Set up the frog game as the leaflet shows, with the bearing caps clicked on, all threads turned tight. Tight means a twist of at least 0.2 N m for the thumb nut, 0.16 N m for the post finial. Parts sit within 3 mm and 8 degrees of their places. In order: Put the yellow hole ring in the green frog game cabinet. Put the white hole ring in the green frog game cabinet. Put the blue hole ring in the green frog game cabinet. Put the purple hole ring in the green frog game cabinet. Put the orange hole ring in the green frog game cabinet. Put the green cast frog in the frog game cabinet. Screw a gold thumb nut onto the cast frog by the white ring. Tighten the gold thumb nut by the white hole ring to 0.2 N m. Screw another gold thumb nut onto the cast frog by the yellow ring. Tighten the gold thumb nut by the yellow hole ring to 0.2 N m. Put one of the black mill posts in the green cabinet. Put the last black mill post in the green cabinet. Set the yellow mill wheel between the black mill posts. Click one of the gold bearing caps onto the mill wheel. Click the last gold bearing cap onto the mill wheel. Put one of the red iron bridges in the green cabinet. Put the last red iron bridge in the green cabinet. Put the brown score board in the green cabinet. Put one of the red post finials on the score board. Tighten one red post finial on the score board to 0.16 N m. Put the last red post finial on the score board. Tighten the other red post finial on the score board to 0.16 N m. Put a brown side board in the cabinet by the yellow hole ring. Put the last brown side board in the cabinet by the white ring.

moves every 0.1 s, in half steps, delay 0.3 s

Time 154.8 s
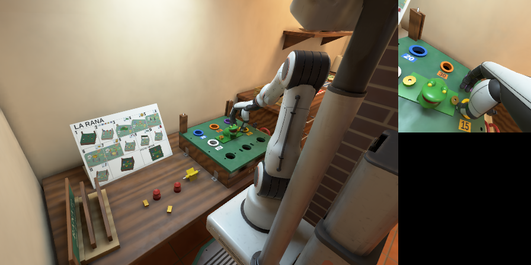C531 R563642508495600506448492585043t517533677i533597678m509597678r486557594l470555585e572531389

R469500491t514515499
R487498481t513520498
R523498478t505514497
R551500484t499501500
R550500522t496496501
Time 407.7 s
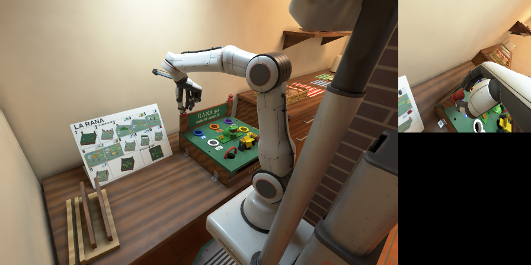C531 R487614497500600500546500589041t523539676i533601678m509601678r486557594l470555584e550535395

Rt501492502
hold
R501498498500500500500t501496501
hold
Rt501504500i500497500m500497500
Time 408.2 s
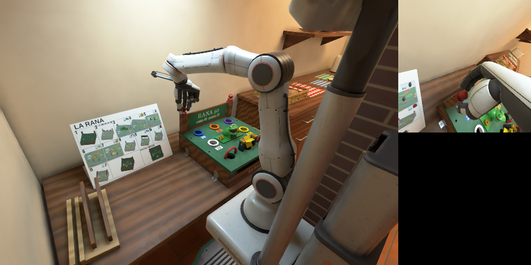C531 R485615497500600500537500593045t520534676i533601678m509601678r486557594l470555584e551534394

Rt500506500i500494500m500495500
Rm500495500
Rt500505500i500494500m500495500
Rt500504500i500494500m500495500
Rt500504500i500494500m500495500
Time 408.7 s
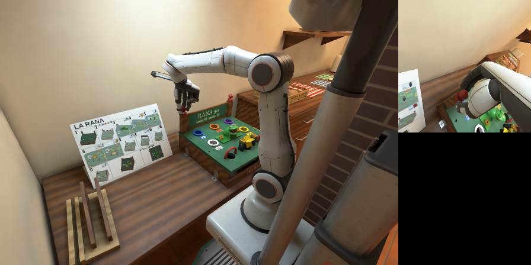C531 R485614497500600500537500593039t521537677i533597678m509597678r486557594l470555584e551534394

Rt500504500i500494500m500494500
Rt500504500i500494500m500494500
Rt500504500i500494500m500494500
Rt500505500i500494500m500494500
Rt500507498i500496498m500496498
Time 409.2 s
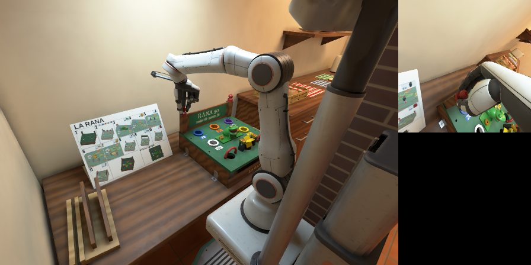C531 R485614497500600500537500593025t521543677i533588678m509589678r486557594l470555584e551534394

Rt502523492i498489495m499489494r500501497l500501497
Rt504538484i497482492m499482490r500500496l501500496
Rt505541482i496481492m499479489r500500496l501501496
Rm499478490r500500496l501501496
Rt504539483i496482493r500500496
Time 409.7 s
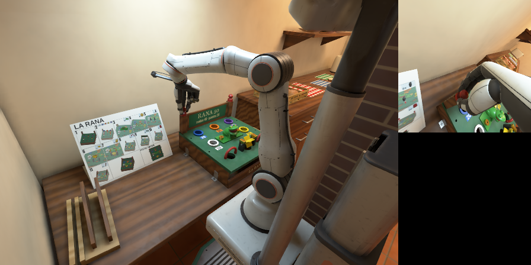C531 R485615497501600500537500593018t522546676i534584677m509587678r486557592l470556583e551534394

Rr500501496l500501497
Rm499477489r500501496l500501497
hold
Rr499501496l500501497
hold
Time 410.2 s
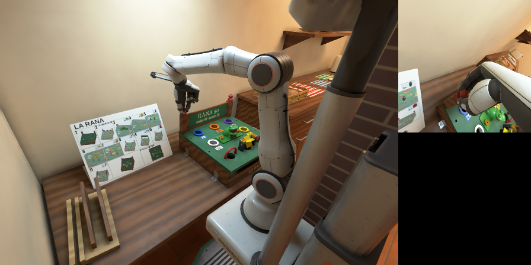C531 R485615497501600501537499593017t522547676i533583677m509588678r486557586l470558577e551534394

R504494501r499501497l500501497
hold
Rr500502498
hold
hold
R502494501499522504500
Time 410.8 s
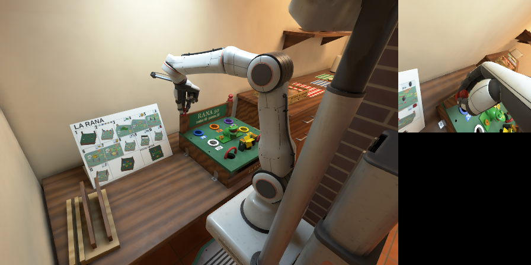C531 R485615497502600500537499593017t522547676i533583677m509588678r486559580l469559572e551534394

R502494501499544504500
R502494501498554501500
R504494499498558501500
R504494499498558501500t510540484i497484494r499501499
R505492497497554503500
R505492497497550503500t513539484m497475488
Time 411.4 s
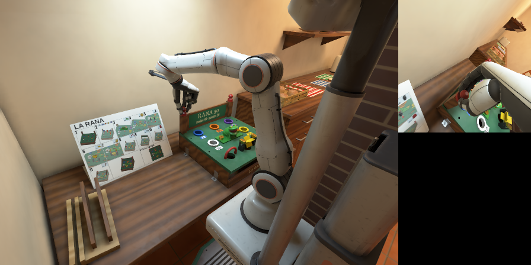C531 R484615497501600501560499580017t517547676i533582677m510588678r486560580l469559572e545537399

R505492497495542503500
R506494495495528503500t518540483
hold
Rt521540483m497474487r500501500
R506492494
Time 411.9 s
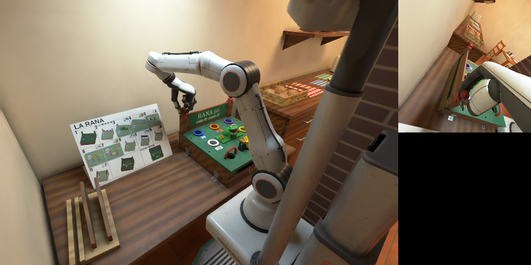C531 R484615498501600502589498545015t511548675i534579677m510589678r485561579l469559572e533545409

Rt517531489i497490496m498480491
R506490494t506511498i499497499m501493498r500500499
Rt499500500i500501500m501500500r500499500l500500501
R506490495t499499500i500501500m501501500l500500501
Rt499499499i499500499m500503499l501500500
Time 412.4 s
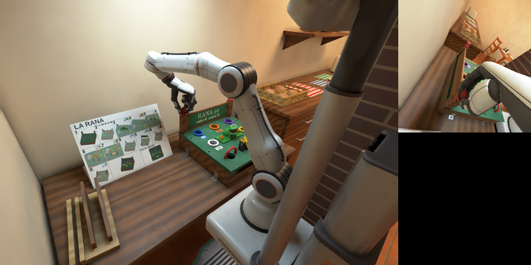C531 R484615498502600501591498542015t512548675i534579677m508589678r486561579l469559572e533545409

R503492497t500499499i499500499m500504500l501500500
Rt502495500i499505499m500506500r500500502l501499501
R502494499t507489501i500512500m500509500r500500505l500500504
R502490499t509487501i500518499m499510499r500499505l500499505
R501478498t507491501i499514500m499506499r500497509l501496505
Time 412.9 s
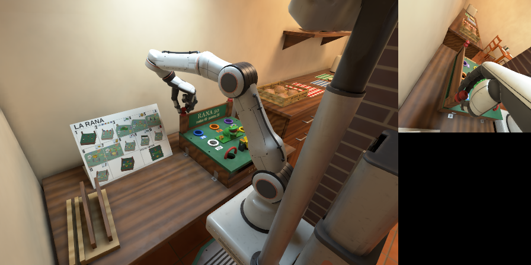C531 R485614497500600500592500540023t511544675i535585678m510592678r486560580l469559572e533545410

R501468496t504497501i499506501m499502500r500498507l501497506
R497460491i499499501r500499507l500500504
R490460478r500500503l500501504
R478470456501498502500r500500503
R467484436501498504500
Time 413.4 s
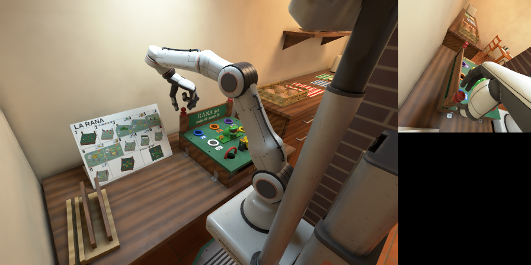C531 R485609497500600500592500540050t520531676i534603677m509602678r486557589l469555579e533545410

R459498421501498504500r500500501l501499501
R455510413501498504500l501499501
R452520410500498506500
R454524413500498506500
R454528413500498506500
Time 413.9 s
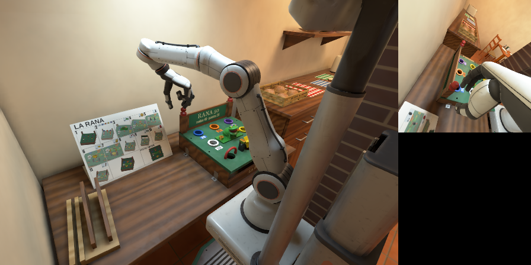C531 R477603484498600501591502541048t521532677i533601678m509602678r486557594l469556584e533543403

R455526413500496506500
R455526413498496506500
R455526413498498506500
R455528413498498506500
R455526413500498506500
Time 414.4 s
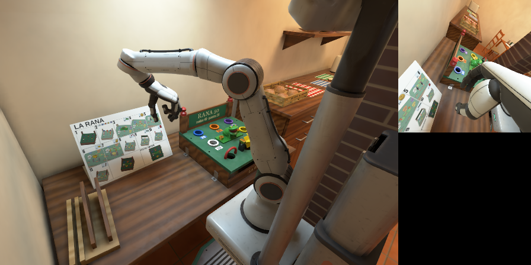C531 R463610460493600503590505543048t521532677i533601678m509602678r486557594l470555584e533540394

R454526413500498506500
R455526415498498508500
R455528415498498508500
R455526415498496506500
R454526413500496506500
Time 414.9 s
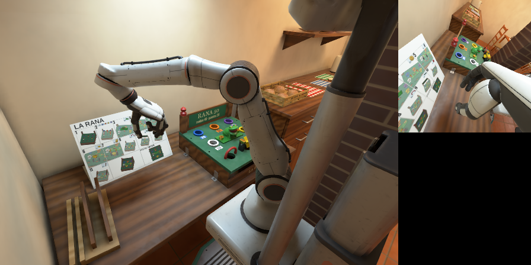C531 R449618435488599504589509545048t521532677i533601678m509602678r486557594l470555584e529541387

R455526415500498508500
R455526415498498508500
R455526415498498508500
R453526414500498508500
R454528413
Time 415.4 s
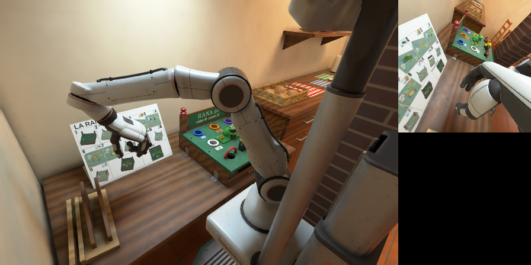C531 R435626411483598505587513547048t521532677i533601678m509601678r486557594l470555584e522544380

R456528418498496506500
R459530429498496508500
R470530449
R482528469499498504500
R492520485
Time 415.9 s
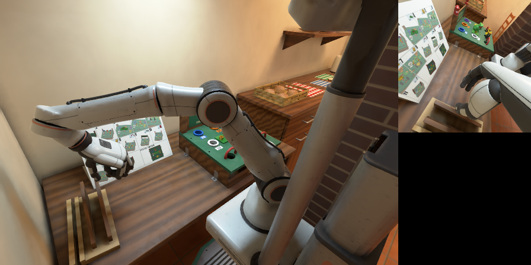C531 R422634388478598505586517549048t521532677i533601678m509601678r486557594l470555584e512552372

R501510498
hold
hold
hold
hold
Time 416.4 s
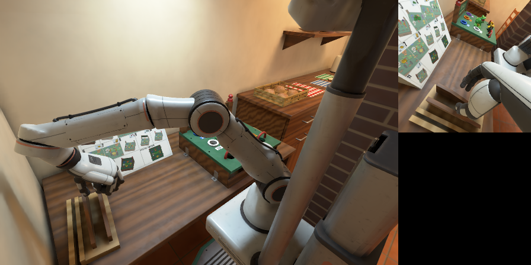C531 R417641379476597505585519550048t521532677i533601678m509601678r486557594l470555584e508556369

hold
hold
hold
R502500501
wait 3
Rt501507500i500495500m500494500
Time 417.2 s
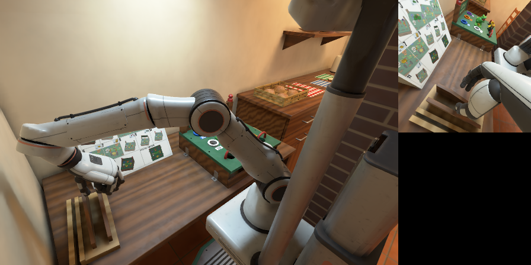C531 R417641380476597504585519550048t521532677i533601678m509601678r486557594l470555584e508555369

Rt501511500i500489500m500489500
Rt501506499i500498500m500498499r500500499
Rt501518495i499492498m500492497r500500497l500500498
Rt499503500i500497500m500496500r499500500l500500501
Rt500508498i500494499m500495499r500500499l500500499
Rt502518494i499489497m500491497r500501497l501501497
Rt500496501i500501501m500501501r500500501l501500501
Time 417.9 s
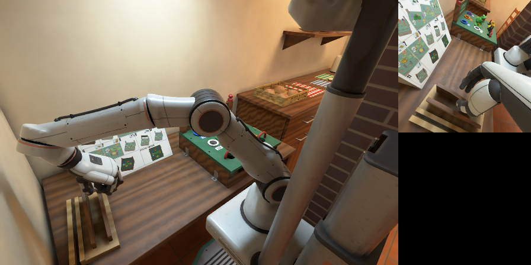C531 R417641380476597504585519550030t522543676i533594678m509595677r486557593l470555584e508555369

Rt500504499i500498500m500497500r500500499l501500500
Rt498485505i501506502m500504503r500500503l500499503
R502500501m500502501l500500501
Rr500500502
R504502499501502502500
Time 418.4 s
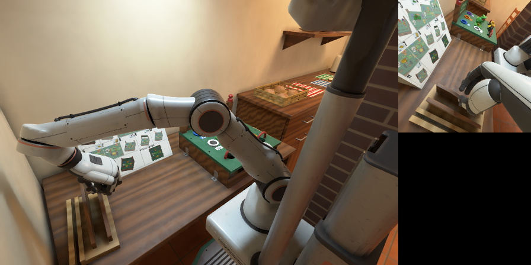C531 R417641380476597504585519550015t522551674i533588677m509588677r486557592l470556584e508555369

R504502499
R502508499
R502520499
R502530499
R502534501
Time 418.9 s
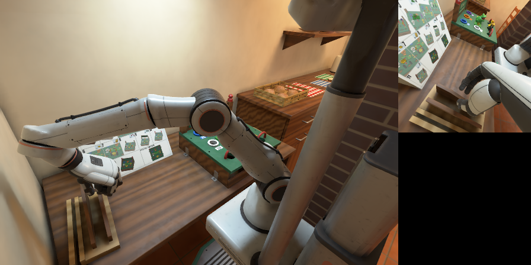C531 R417642380475597505585520549025t521543677i534590678m509590678r486557594l470555585e508555369

R502530501
R504524501
R504516501
R502508501
hold
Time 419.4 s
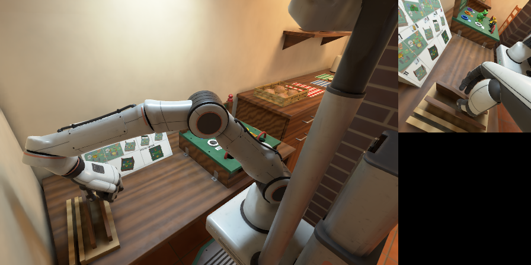C531 R417650379475597505585520549025t521543677i534590678m509590678r486557594l470555585e507557368

R502498501
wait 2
Rt500507500i500496500m500495500
hold
Ri500496500m500495500
Rt500505500i500496500m500495500
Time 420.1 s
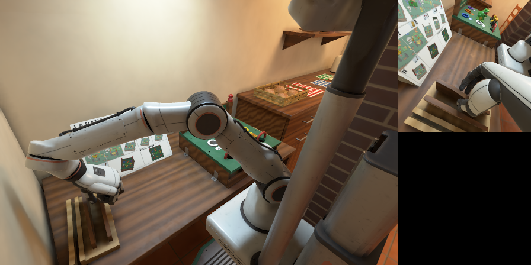C531 R417653380475597505585520549024t521544677i534589678m509589678r486557594l470555585e506557368

Rt500505500i500496500m500495500
Rt500502500i500496500m500495500
Rt500500499i500496500m500501499
Ri500496500m500501499
Ri500495500
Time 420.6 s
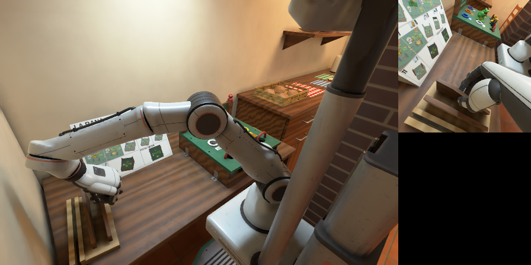C531 R417652380475597505585520549010t521551677i534583678m509583678r486557594l470555585e506557368

Rt501509498i499498499m500495499r500500499l500500499
Rt502518495i499496497m500492497r500500496l501500496
Rt502524492i498493496m499490496
Rt502521493i498491496r500500496l501501496
Rm499490496r500500496l501501496
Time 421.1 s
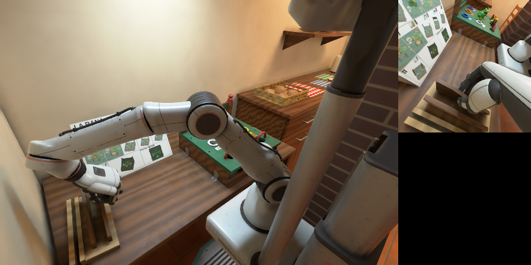C531 R417653380475597505585520549009t521551677i534580678m509582677r486557594l469556584e506557368

Rt502519494r500500496
Rr500501496l501501497
Rr500501496l500501497
hold
R502496499r499501496l500501497
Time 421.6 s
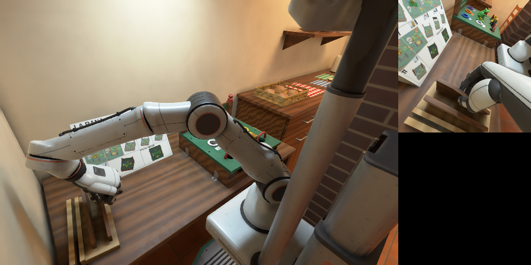C531 R417653380475597505585520549007t521553676i533581677m509582678r486557587l470557578e506557368

R502490499
R502480501
R503468503r500502498l500501498
R505458504
R515452513
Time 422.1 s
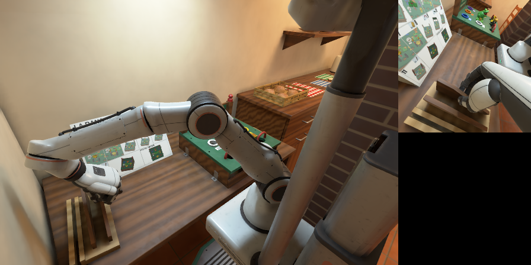C531 R417652379475597505585520549007t521553676i533581677m509582678r486558581l470558574e506557368

R532454526500498500500m499489495r499502499
R549460544
R563466559501500498500
R572472566501500496500
R575476569503498497500
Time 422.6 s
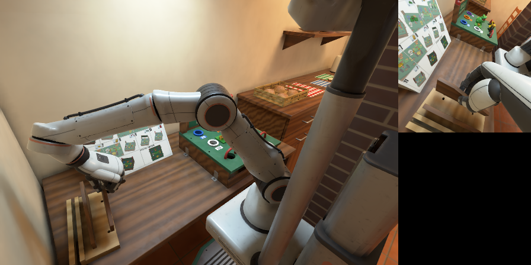C531 R423640385474597504584520550007t521553676i533581677m508582678r485561579l469559572e515549371

R575476569
R577474570503500497500
R577474570
R576474571501498496500
R576474571
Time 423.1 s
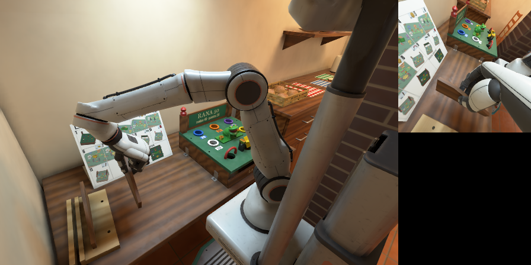C531 R441634402475597505584519551007t521553676i533581677m508581678r485561579l469559572e530540376

R576474571504500495500
R576474571
R575474569503500497500
R577474570503498497500
R578474572
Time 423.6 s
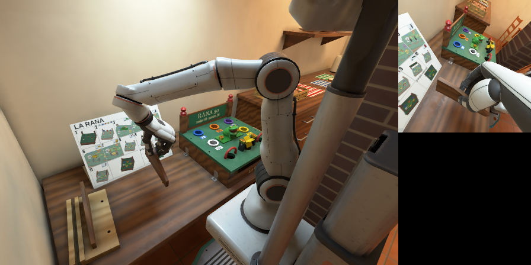C531 R462627421477597505583517553007t521553676i533581677m508581678r485561579l469559572e549533380

R576474571503500497500
R576474571504500495500
R576474571
R575476571503498497500
R576474571503498497500
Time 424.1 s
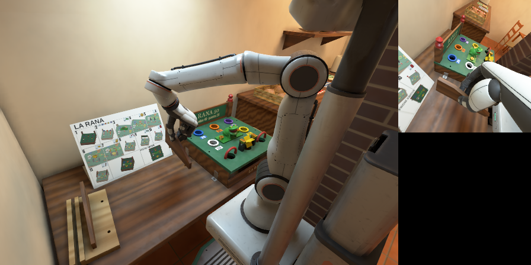C531 R483620440477597505582516554007t521553676i533581677m508581678r485561579l469559572e565531378

R576474571
R576474573504500495500
R575474571t502518494m500488494
R576474573505500497500
R576474571505498497500
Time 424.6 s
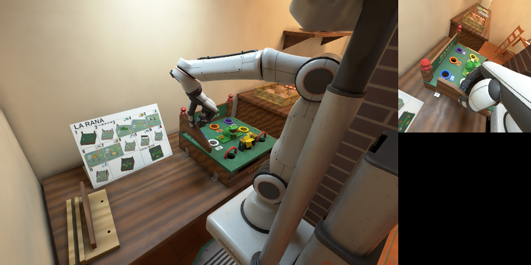C531 R503614459479598505582515556007t521553676i533581677m508581678r485561579l469559572e574531373

R576474571
R576474571503500497500
R575474571504500495500
R572474572
R576480573505500497500
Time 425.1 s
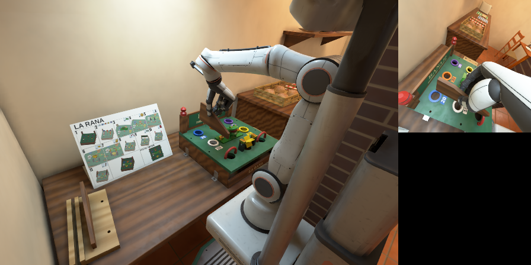C531 R524607479480598506581513558007t521553676i533581677m509581678r485561579l469559572e575531369

R576488571505498497500
R576500571
R575514571503500497500
R571526570504500495500
R569534567
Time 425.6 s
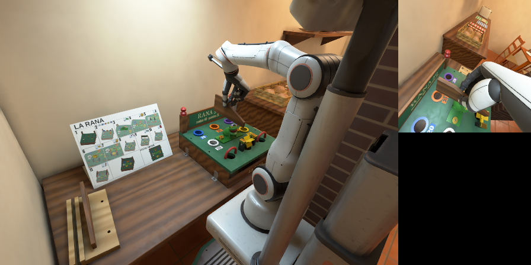C531 R545603498481598506580511559007t521553676i533581677m509581678r485561579l469559572e571531373

R572540566505500497500
R570542565505498497500
R568544565
R565544562
R552542549505500497500t501517494i499491497
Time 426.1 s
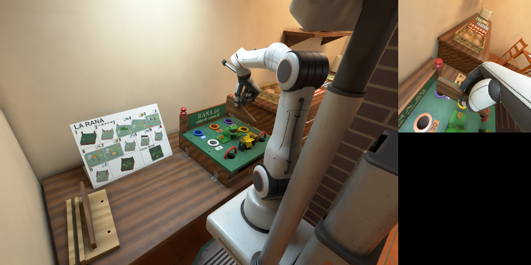C531 R565612516483598507579510560007t521553676i533581677m509581678r485561579l469559572e568531385

R536538534
R519530518
R508516509
R501506502
hold
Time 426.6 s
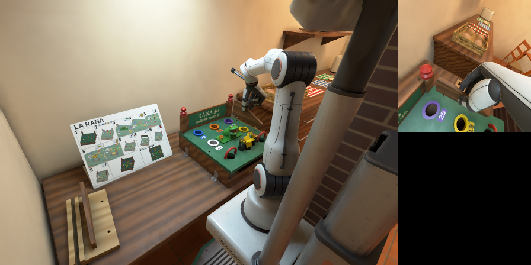C531 R578623530484598508579508561007t521553676i534581677m509581678r485561579l469559572e569533399

R499500498
hold
hold
hold
hold
